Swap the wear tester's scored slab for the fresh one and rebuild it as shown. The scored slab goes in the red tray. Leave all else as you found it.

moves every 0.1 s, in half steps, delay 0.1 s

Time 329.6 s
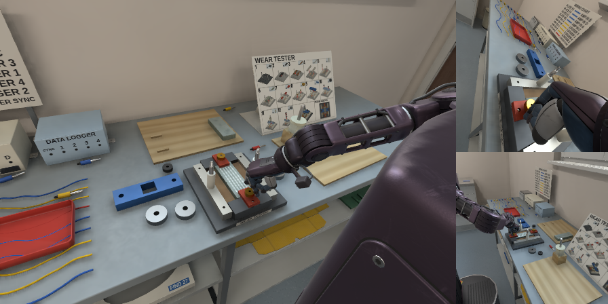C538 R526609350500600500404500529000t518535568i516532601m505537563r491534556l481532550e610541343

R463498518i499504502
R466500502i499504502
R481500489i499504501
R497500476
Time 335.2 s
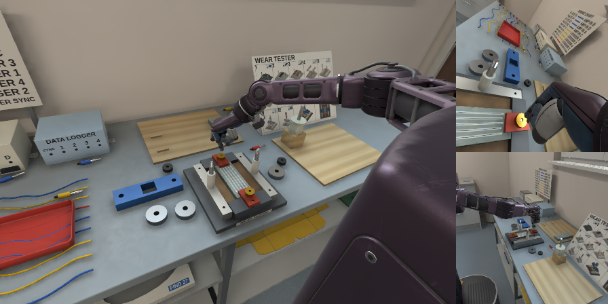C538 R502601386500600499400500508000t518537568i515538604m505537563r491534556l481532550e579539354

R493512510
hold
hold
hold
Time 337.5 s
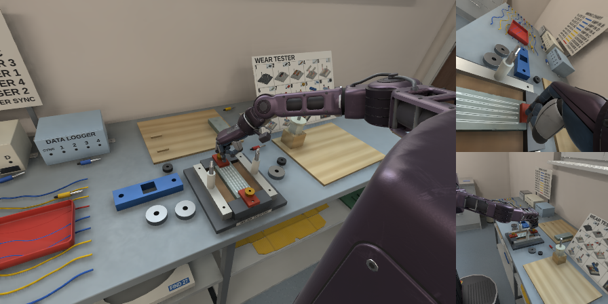C538 R507609383500600500400500503000t518537568i515542605m505537563r491534556l481532550e584543352

R479498525i500501500
R471496526i500502501
R463498522
R459498512i499506502
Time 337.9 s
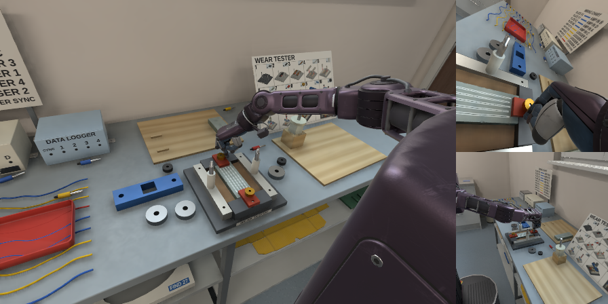C538 R506610388500600500400500503000t518536568i516533602m505537563r491534556l481532550e579544352

R462500500
R477500487i498508503
R495500478i498506502
R513498473i499503501
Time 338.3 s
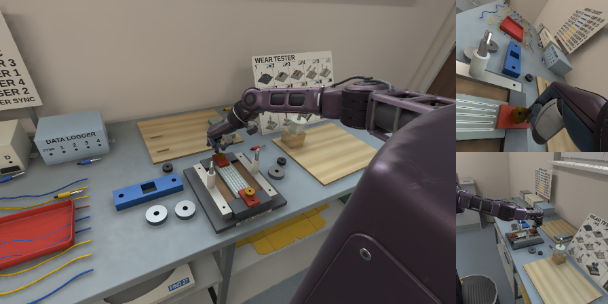C538 R499610389500600500400500503000t518536568i515538604m505537563r491534556l481532550e572545353

R520498471e534486502
R526500471
R532500470i501493498
R535502478i502489497
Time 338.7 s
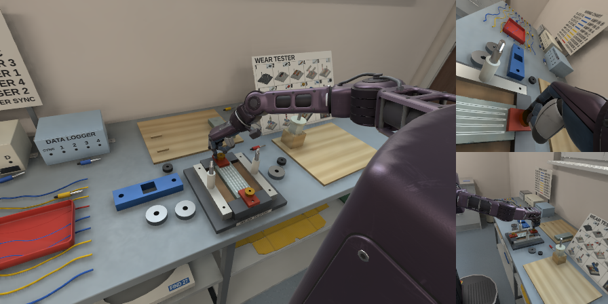C538 R502609385500600500400500503000t518537568i513550607m505537563r491534556l481532550e578543353

R534502492i502485496
R525502511i502484496
R509500522i502488496
R489500525i500498499
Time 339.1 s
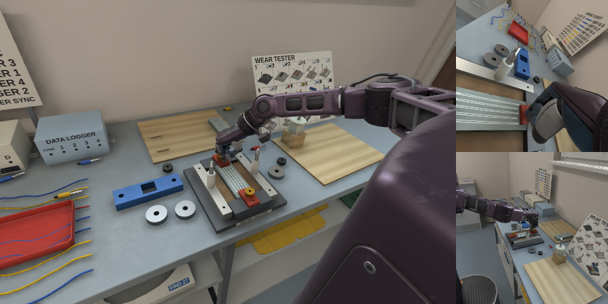C538 R507609383500600500400500503000t518537568i515540604m505537563r491534556l481532550e584543352

R477498525i499502501
R471498524i499504502
R465498522
R463500514i498509504
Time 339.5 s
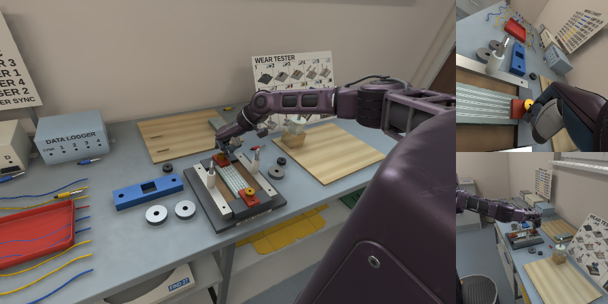C538 R506609388500600500400500503000t518536568i516531601m505537563r491534556l481532550e579544353

R464500500i498511505
R475500487i498511504
R493500478i499508502
R511498473i500502501
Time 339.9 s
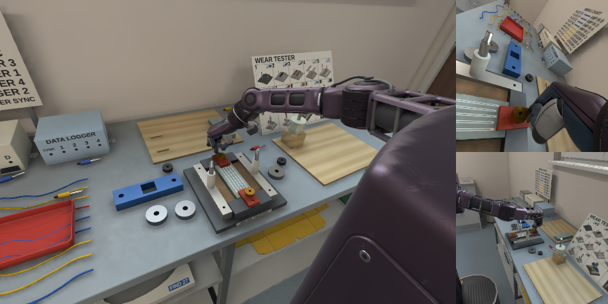C538 R499610389500600500400500503000t518537568i514540605m505537563r491534556l481532550e573545353

R520498471i500499500e532486502
R526500471i500497499
R533500472i501495499
R535502480
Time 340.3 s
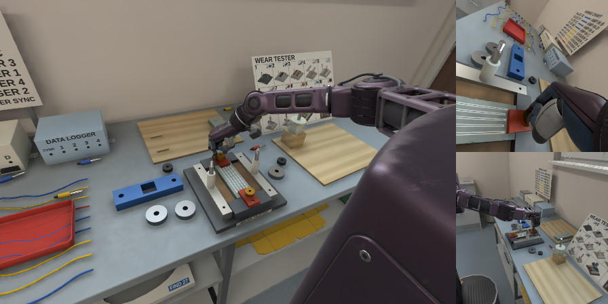C538 R501609385500600500400500503000t518537568i513550607m505537563r491534556l481532550e578543353

R536502494i501489498
R525502511i501488497
R509502522i501489497
R492500528i501492497
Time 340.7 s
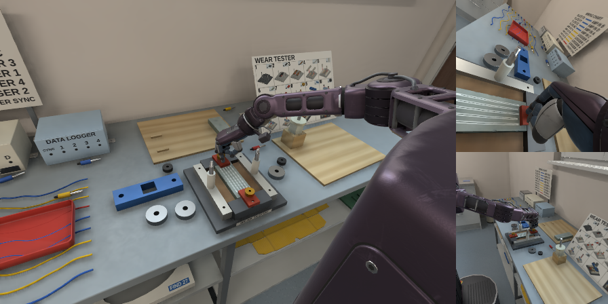C538 R507609382500600500400500503000t518537568i514544606m505537563r491534556l481532550e583542352

R477500527i500497499
R469498526i500501500
R465498522
R463500512
